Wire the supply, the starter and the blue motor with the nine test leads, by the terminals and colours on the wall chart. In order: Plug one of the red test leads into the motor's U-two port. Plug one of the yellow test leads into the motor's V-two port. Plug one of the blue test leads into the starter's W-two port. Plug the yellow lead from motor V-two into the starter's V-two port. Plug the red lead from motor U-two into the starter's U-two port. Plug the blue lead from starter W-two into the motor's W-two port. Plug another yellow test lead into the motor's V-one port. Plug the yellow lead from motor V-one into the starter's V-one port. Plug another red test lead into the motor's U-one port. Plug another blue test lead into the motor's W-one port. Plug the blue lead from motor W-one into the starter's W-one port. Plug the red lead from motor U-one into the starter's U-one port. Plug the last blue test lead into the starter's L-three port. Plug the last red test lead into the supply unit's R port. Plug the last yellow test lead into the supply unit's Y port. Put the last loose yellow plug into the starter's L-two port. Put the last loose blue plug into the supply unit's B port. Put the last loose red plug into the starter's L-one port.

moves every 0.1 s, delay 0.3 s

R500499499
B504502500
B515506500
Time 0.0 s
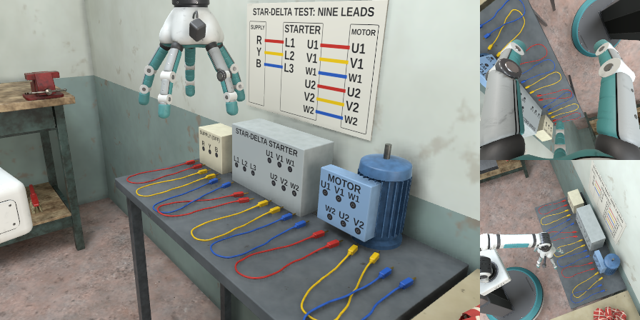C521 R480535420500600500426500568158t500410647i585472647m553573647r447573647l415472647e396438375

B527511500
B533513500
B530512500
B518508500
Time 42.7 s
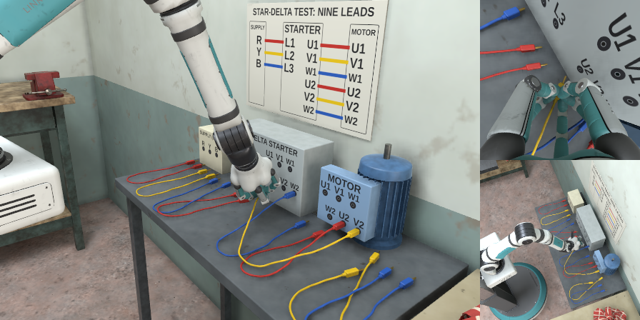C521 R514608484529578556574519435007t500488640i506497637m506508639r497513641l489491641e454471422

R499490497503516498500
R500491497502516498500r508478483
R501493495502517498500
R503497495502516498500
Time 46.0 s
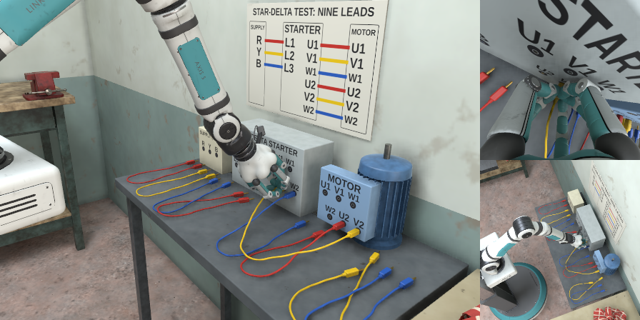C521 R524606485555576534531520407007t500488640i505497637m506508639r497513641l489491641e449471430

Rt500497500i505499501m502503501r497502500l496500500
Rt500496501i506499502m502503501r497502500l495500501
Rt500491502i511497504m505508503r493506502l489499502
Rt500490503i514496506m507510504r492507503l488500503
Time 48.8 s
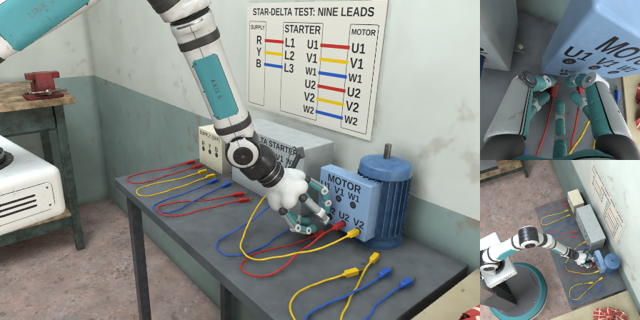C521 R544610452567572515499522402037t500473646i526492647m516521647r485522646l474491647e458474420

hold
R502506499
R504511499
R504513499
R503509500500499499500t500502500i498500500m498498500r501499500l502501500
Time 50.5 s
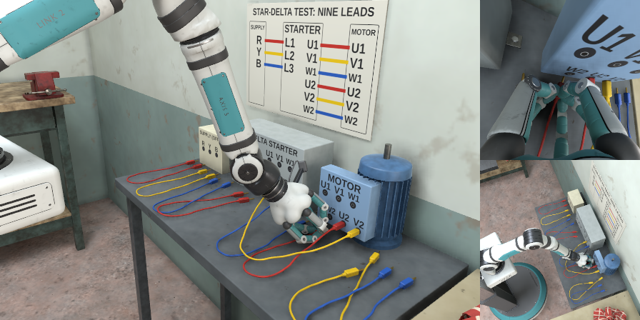C521 R546618452568572515500521402007t500488640i506497638m505507639r496513640l489491641e463481421

R497484499
R498486499
R499491499
R499495499
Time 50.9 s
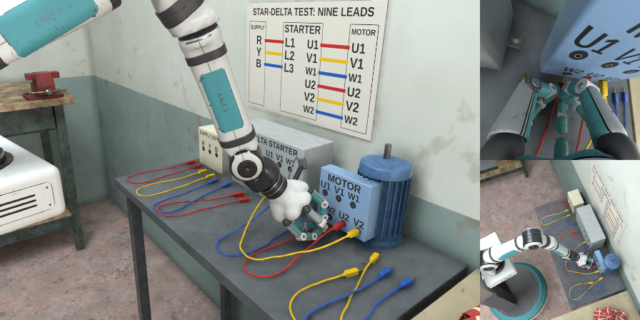C521 R545614452568572516500521402006t500488640i506497638m505507639r496513640l489491641e461478420

R499499500
hold
hold
hold
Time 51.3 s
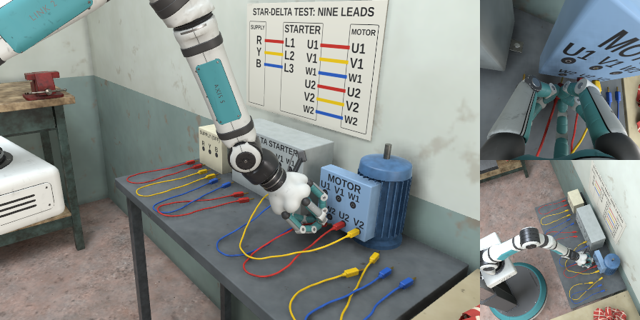C521 R545611452568572515500521402006t500489640i505497638m505507639r497513640l489491641e460476420

R492491498
R482482498
R472475505500498500500
R466474514500495501500
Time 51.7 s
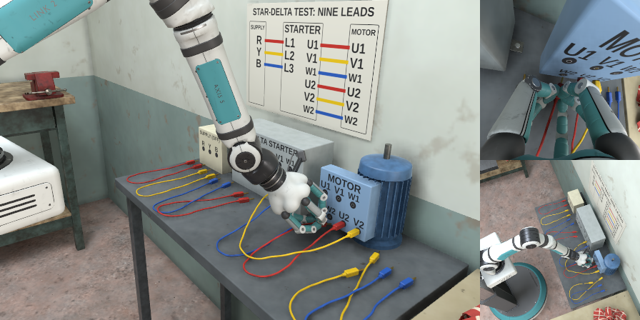C521 R544611452568572515500521402006t500489640i505497638m505507639r497513640l489491641e460476420

R464478524500493501500
R465484530500493501500
R467492536499493501500
R468497540499493501500
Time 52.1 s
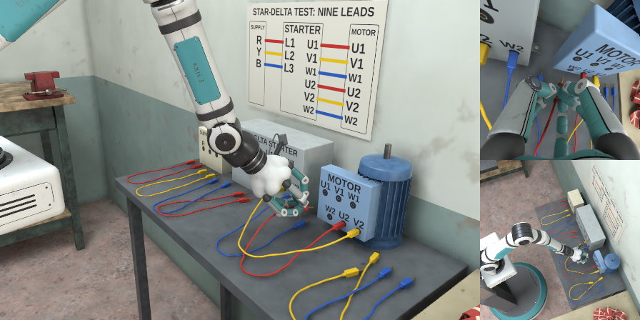C521 R532601456567572519504522402006t500489640i505497638m505507639r497513640l489491641e452467419

R469499541500492501500
R470499539501493500500
R478504534500494500500
R488509529500494501500
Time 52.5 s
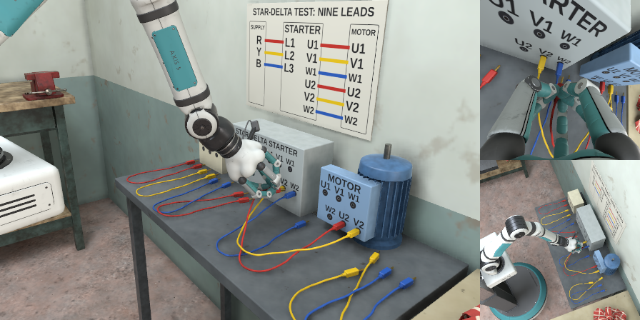C521 R518598472564573525514520403006t500489640i505497638m505507639r497513640l489491641e443462425

R500512521
R508511513
R507506506500499500500
hold
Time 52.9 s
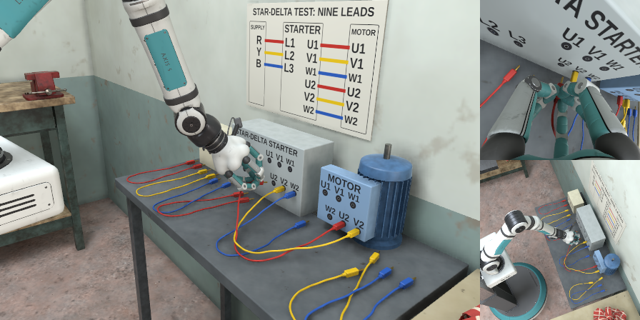C521 R510601487561573530523520405006t500489640i505497638m505507639r497513640l489491641e439464432

hold
hold
hold
R502500499503499497500
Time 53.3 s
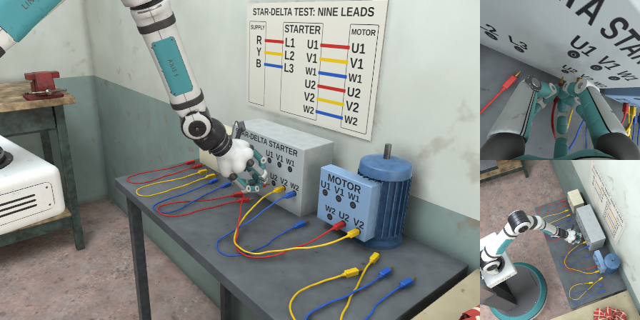C521 R512604490560574531524520405006t500489640i505497638m505507639r497513640l489491641e441468435

R503500500505498494500
R503500501506498493500
R503499501506498493500
R503501500504498495500
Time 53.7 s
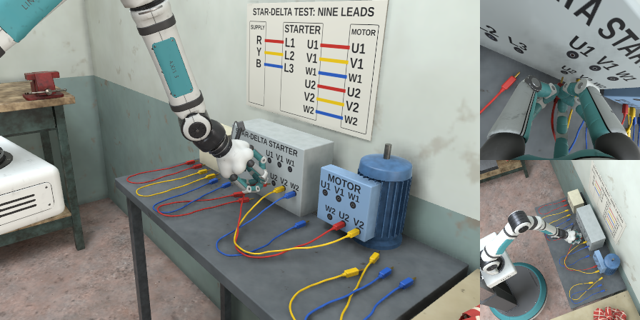C521 R513604490562571533525522406006t500489640i505497638m505507639r497513640l489491641e441468435

R503503499
R503503499
R503502500
R503501500
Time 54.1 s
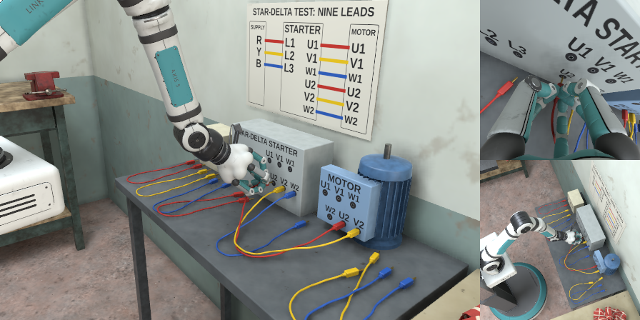C521 R514604491567563539530526408006t500489640i505497638m505507639r497513640l489491641e443471436

R502500500
R503499501
R504499502
hold
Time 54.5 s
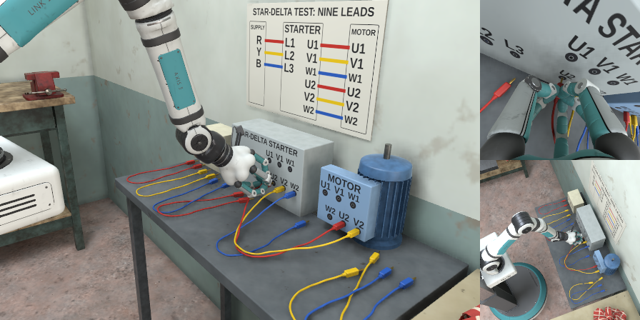C521 R515605491567563539530526408006t500489640i505497638m505507639r497513640l489491641e444472436

hold
hold
R504499502
R507499504
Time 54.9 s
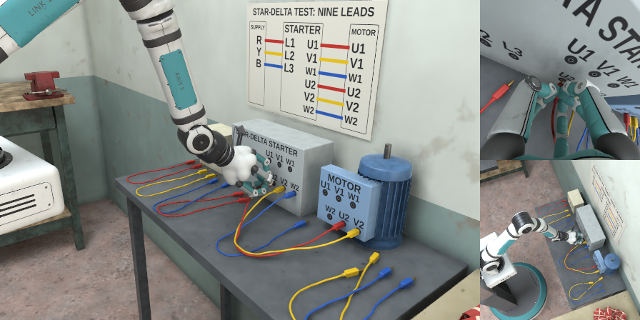C521 R516605492567563539530526408006t500489640i505497638m505507639r497513640l489491641e445473436

R509499506
R510498506
R509498505
hold
R502498501
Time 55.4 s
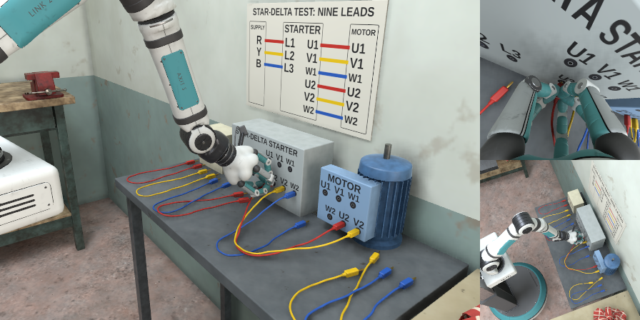C521 R518605493566564539530526408006t500489640i505497638m505507639r496513640l489491641e446474437

R499498498
R498498497
hold
hold
